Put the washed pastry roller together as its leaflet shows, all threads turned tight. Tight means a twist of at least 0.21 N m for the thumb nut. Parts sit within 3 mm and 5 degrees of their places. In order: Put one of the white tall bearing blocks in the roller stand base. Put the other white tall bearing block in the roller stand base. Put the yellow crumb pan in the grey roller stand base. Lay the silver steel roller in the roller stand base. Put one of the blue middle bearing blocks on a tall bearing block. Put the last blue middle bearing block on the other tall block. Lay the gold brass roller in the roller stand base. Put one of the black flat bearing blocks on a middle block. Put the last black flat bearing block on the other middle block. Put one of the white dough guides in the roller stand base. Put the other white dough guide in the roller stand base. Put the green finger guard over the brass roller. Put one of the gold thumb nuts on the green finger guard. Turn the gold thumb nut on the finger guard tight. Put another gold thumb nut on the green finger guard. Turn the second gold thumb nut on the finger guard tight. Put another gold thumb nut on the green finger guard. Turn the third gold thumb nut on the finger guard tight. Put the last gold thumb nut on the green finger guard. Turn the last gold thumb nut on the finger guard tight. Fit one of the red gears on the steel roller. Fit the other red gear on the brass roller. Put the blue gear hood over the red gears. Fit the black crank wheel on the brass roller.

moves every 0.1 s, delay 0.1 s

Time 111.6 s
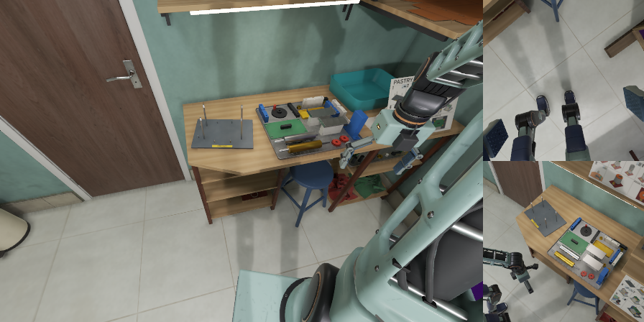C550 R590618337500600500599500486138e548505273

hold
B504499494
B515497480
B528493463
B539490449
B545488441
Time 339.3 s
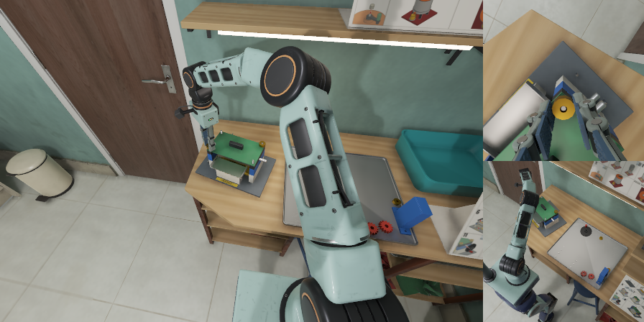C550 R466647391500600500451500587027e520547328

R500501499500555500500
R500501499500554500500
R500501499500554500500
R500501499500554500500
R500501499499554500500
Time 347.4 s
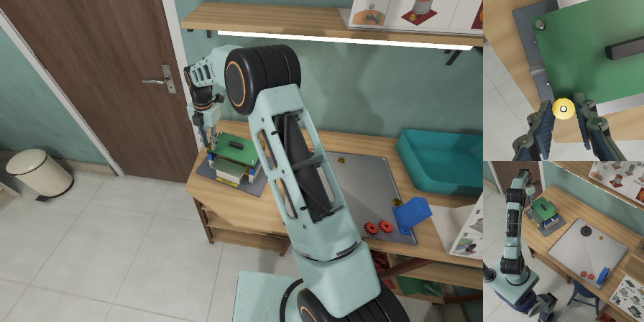C550 R466647391500600501587500450027e504542319

R500502499499554500500
R500502499499555500500
R500502499500554499500
R500502499500555499500
R501503499499555500500
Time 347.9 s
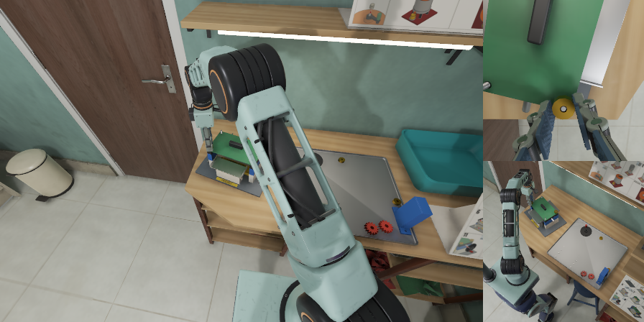C550 R466647391500600501500501400027e498541316

R501503499499556500500
R501503499499555499500
R501503499499551499500
R501503500500531499500
hold
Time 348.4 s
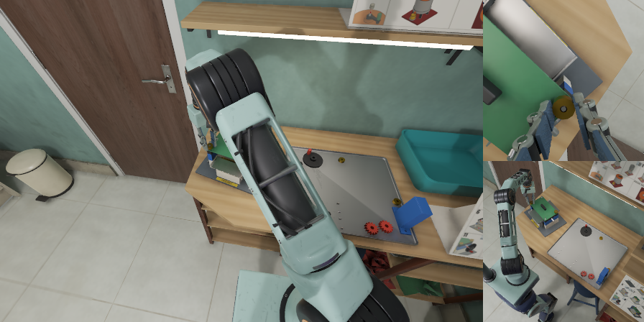C550 R466647391500600501415500448027e492543313

hold
hold
R500500500500500500500
hold
hold
hold
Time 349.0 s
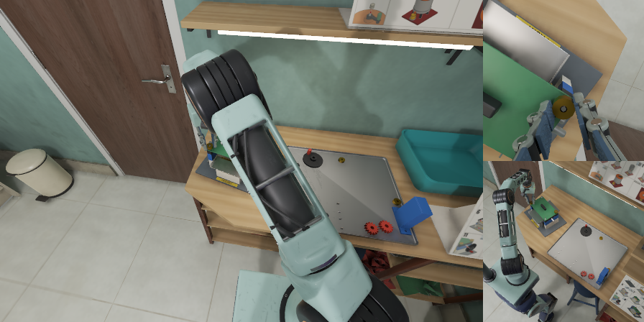C550 R466646391500600501410500457027e491543312

R500501500500498500510
R501501500500494500509
R501501500500477500500
R500500500500458500500
R500500500500449500500
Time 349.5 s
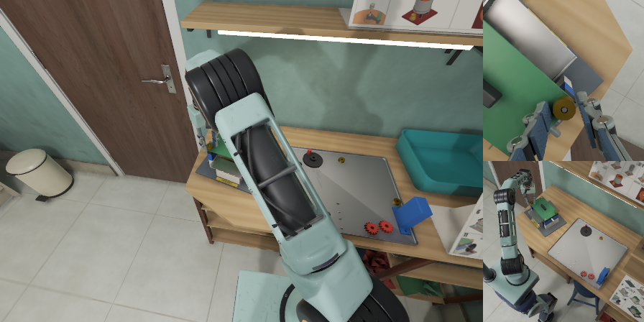C550 R466647391500600501424501436036e492543313

R500500500500449500500
R500500500500449500500
R499500500500450500500
R500500500500450500500
R500500500500448500500
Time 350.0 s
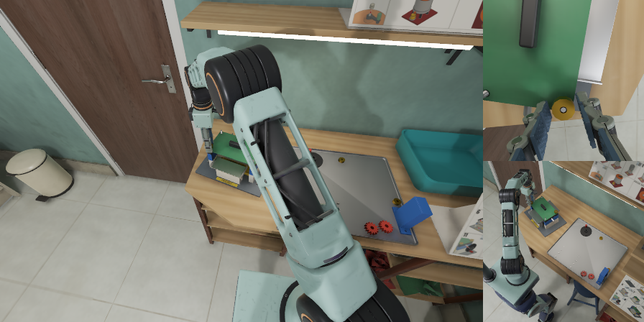C550 R466647391500600501511501401036e498542316

R500500500500449500500
R500500500500449500500
R500500500500449500500
R500500499500449500500
R500500499500449500500
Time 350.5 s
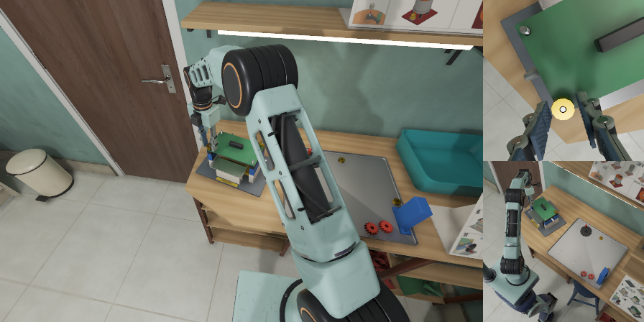C550 R466647391500600501588500453036e504542319

R500500500500449500500
R500500500500449500500
R500500500500449500500
R500500500500449500500
R500500500500450500500
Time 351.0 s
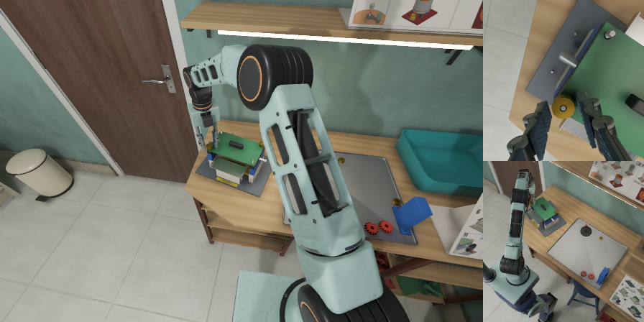C550 R466647391500600501588499547036e510542322

R500499500500449500500
R500500500500453500482
R500500500500472500500
R499500500500495500500
R500500500500521500500
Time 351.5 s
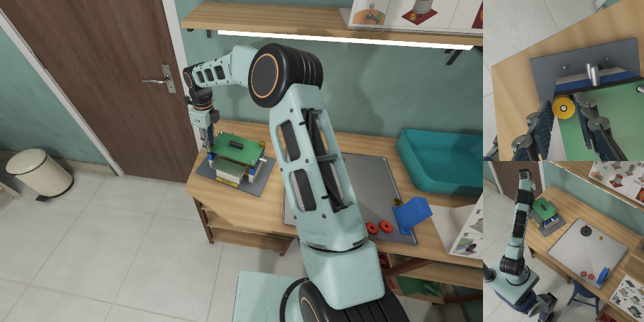C550 R466647391500600501534499594027e515544325

R499500500500540500500
R500500500500547500500e493498497
R500500500500548500500
R500500500500549500500
R500500500500549500500
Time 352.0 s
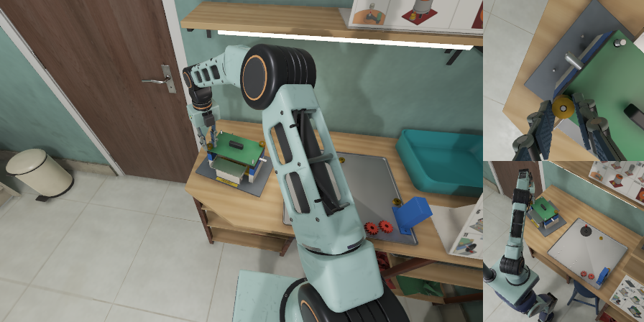C550 R466647391500600501590499543027e511543323

R500501500500549500500
R500501500500549500500
R500501500500549500500
R501501500500548500500
R501501500500548500500
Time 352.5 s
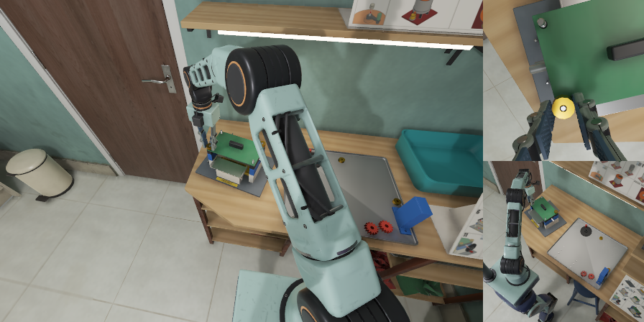C550 R466647391500600501589500454027e505542320

R501501500500549500500
R501501500500550500500
R501501500500550500500
R501501499500549500500
R500501499500546500500
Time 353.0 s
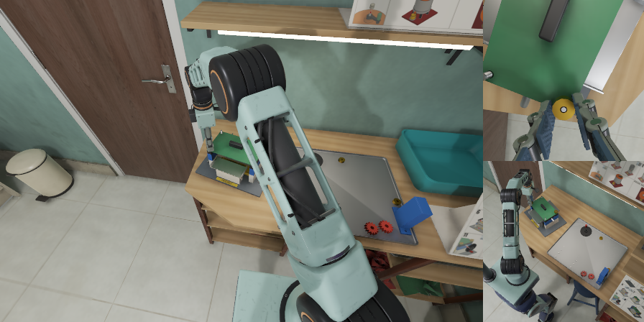C550 R466647391500600501516501401026e499542317

R500501499500528499500
R500500500500510499500
hold
hold
R500500500500517500500
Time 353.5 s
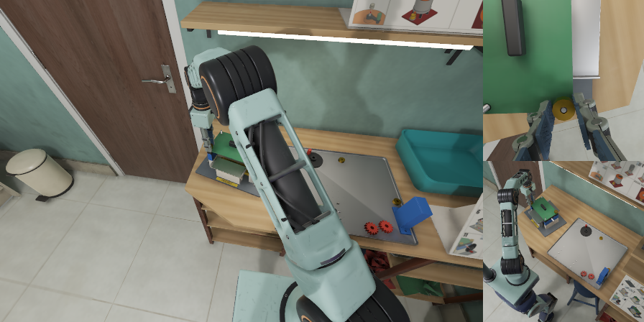C550 R466647391501600501482501402027e496542315

R500501500500531500500
R500501500500522500500
hold
R500500500
hold
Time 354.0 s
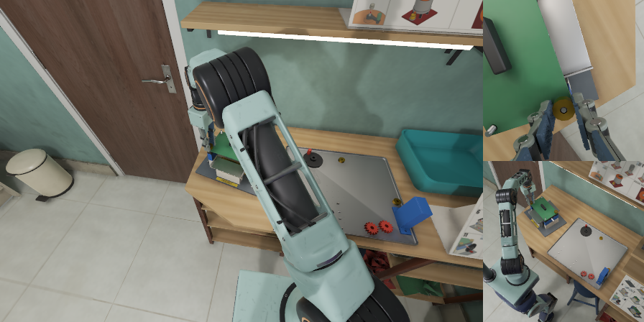C550 R466647391500600501453501412025e494542314

R500500500500502500500
R500500500500514500500
R500500500500527500500
R500500500500532500500
R500501500500532500500
R500501500500520500500
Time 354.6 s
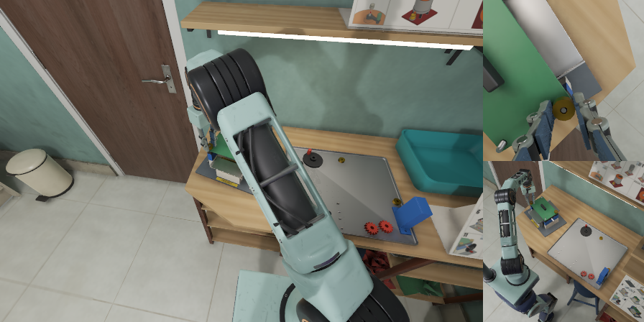C550 R466647391500600501428501430027e492543313

R500500501500507500500
hold
hold
R500500501500500500510
R500500501500500500508
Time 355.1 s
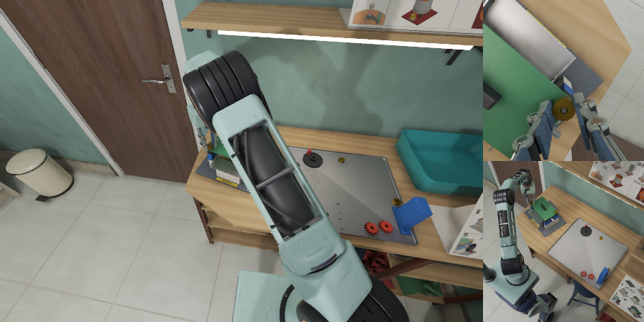C550 R466647391500600500417500444027e491543313

hold
hold
R500499499
R500496499
R502491499500499500500
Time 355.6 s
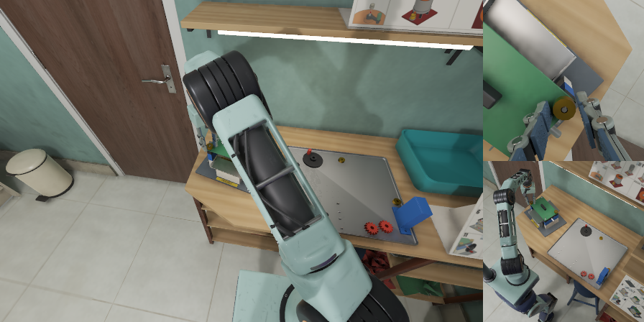C550 R466647391500600500417500444035e491543313

R507485498500497500500
R518481496500493500503
R530480492500489500503
R542484489500485500500
R552489487500481500500
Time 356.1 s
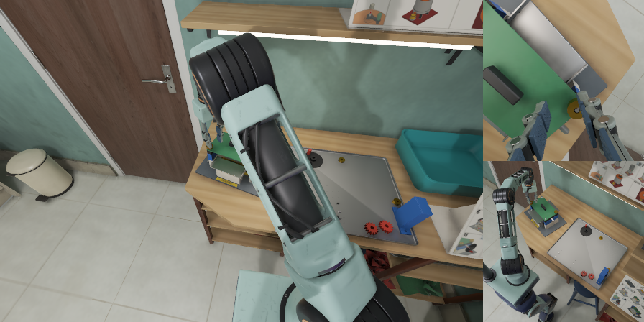C550 R473639389500600501423501436038e496536310

R556494486500479500500
R559497486500479499500
R559499485499479499500
R557500485499479500500e533485494
R558501486500480500500e533487494
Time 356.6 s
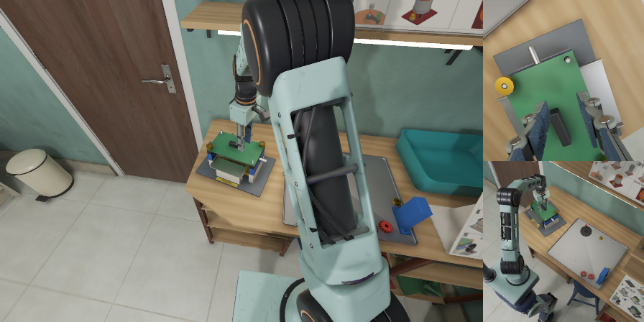C550 R504636381500600501453501412038e512522304

R559501486500480499500
R558502486500479499500
R557502486499479499500
R559503485499479499500
R558504486500479500500
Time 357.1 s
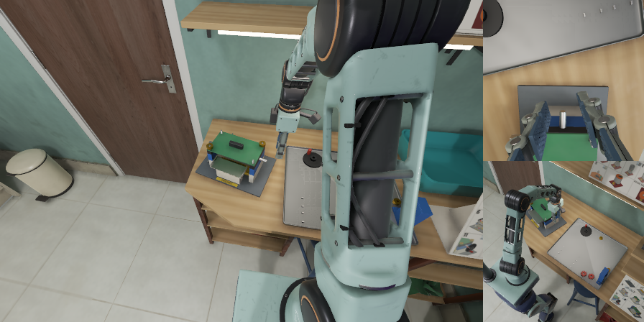C550 R536636373500600501490501401038e529516301

R559505486500479500500
R558505486500479499500
R559505486500479499500
R558505486500479499500
R557506486500480500500
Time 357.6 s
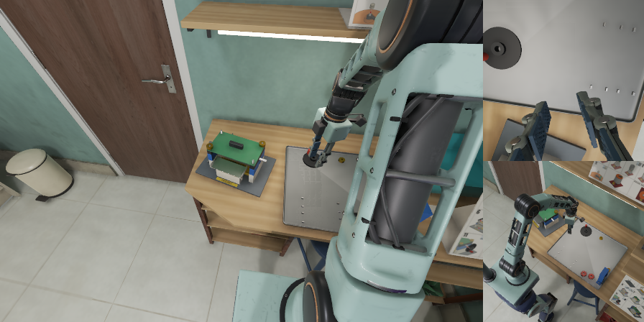C550 R569639365500600501530501404038e544516299

R558508486500479500500
R558508486500479499500
R557509486500479499500
R558509486500479499500
R559510486500479499500
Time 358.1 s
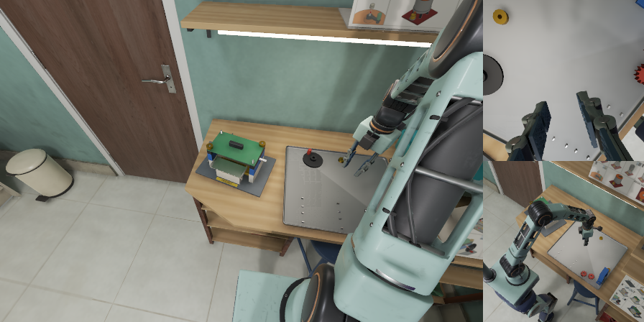C550 R601643358500600500564500423038e561520299

R557512487500480499500
R556513486500480499500
R555515487501479500500
R555519487501479499500
R549522488501481499500
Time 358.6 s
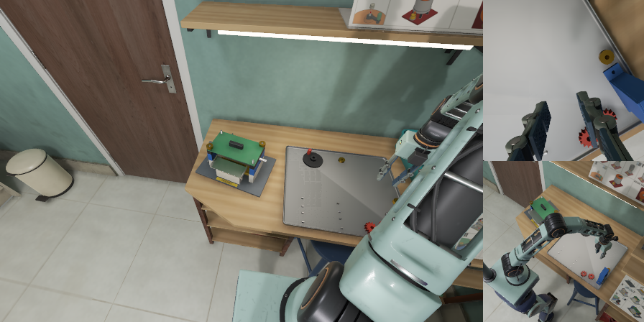C550 R633650350500600500589500454038e582530299

R541523490501483499500
R530521493500486499500
R518516496500491499500
R508510499501495499500
hold
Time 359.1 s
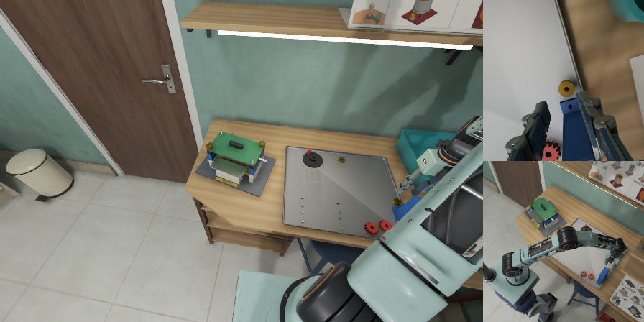C550 R652662345500600500598500482038e596543297

R500500500500500499500
hold
hold
R500504500
R500508500
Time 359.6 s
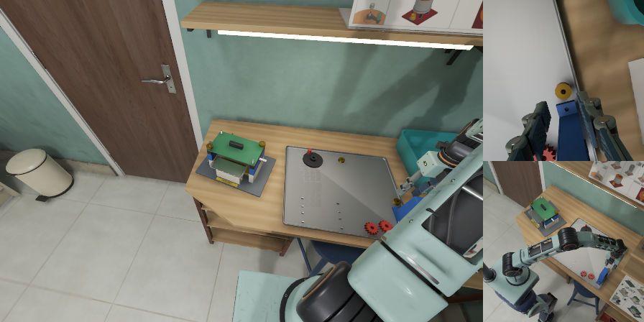C550 R653662345501600500599499483038e596544297

R500515501
R500520501
R501522500
R500521500
R500518500
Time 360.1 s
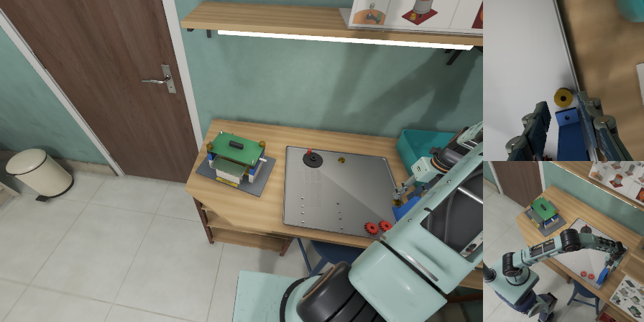C550 R653671345501600500599500483038e598548299

R500514500
R500509500
R500506500
hold
hold
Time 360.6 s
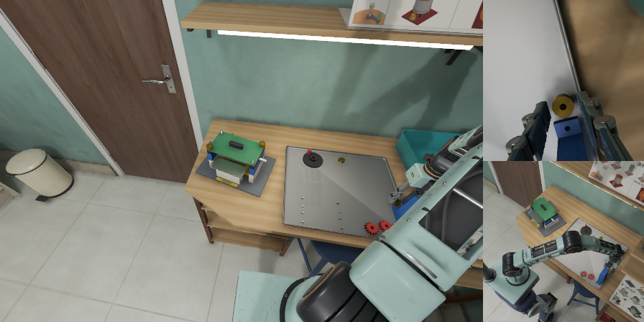C550 R653678345501600500599499483038e600553301

R500501500499500500478
hold
hold
hold
hold
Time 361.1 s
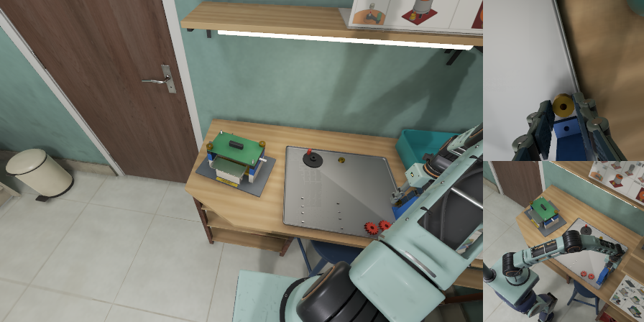C550 R653678345501600499599499483027e600553301

hold
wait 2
R499497501501499501500
R498492501
R494482501500496500500
R485474502500492500500
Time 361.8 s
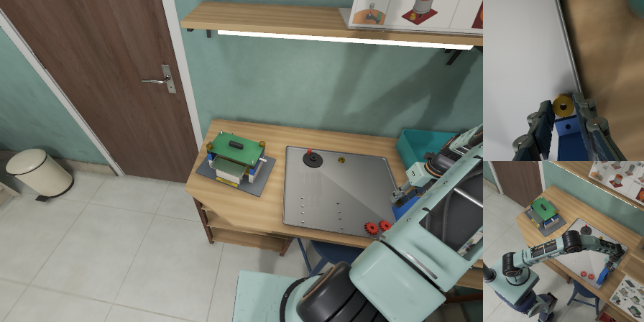C550 R652675345500600500599500485027e599552300

R473467504500487500500
R464464505499483500500
R456467506499482500500
R450471508499481501500
R448475508499481501500
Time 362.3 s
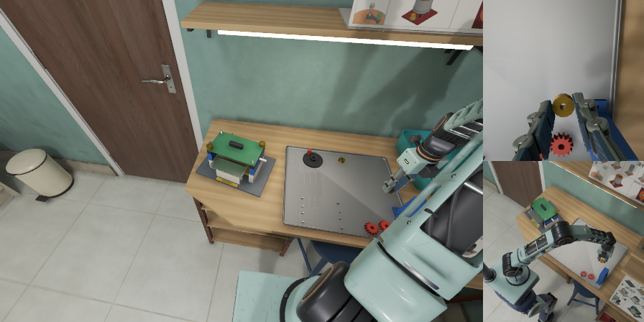C550 R634658348501600500599499513027e589535296

R445477508500480501500
R445479508500480501500e477477490
R445480509500481501500e478481491
R445482509499481500500
R444484509499481500500
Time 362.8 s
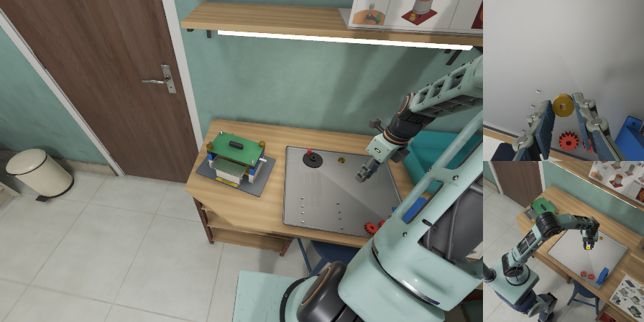C550 R604646353501600501588499548027e574521292

R444485509500481501500
R443485509500481501500
R443486509500481501500
R443487509500481501500
R442489509500480500500
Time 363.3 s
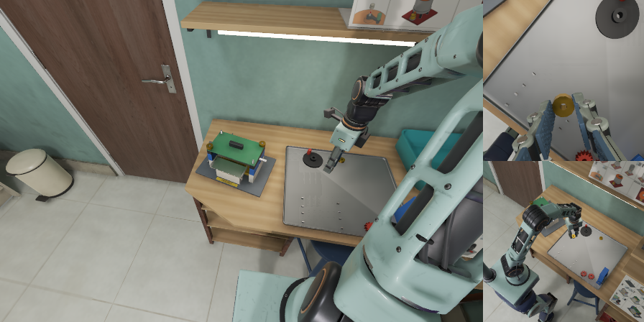C550 R573638358501600501564499577027e561514289

R443489510500480500500
R442491510500480501500
R442492510500481501500
R442494510500481500500
R442497511500481500500
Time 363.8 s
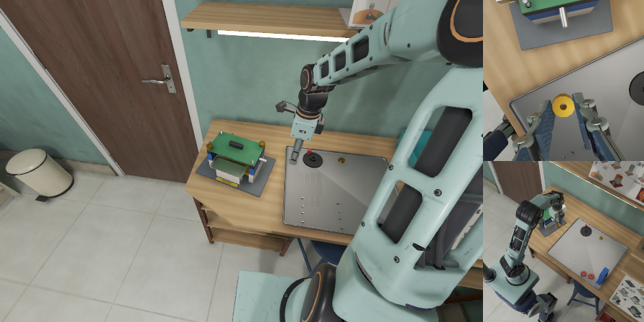C550 R541632363501600501532499595027e552512290

R442501511500481501500
R444505511500481501500
R451509510501483500500
R459512509501485500500
R472511507501489501500
